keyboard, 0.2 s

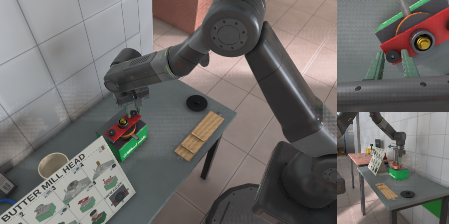R -104 723 573, 0 100 0, -89 0 -45, 30. Base. Camera 868, 2 78 62, 100 -3 0

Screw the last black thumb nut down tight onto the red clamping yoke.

> q23
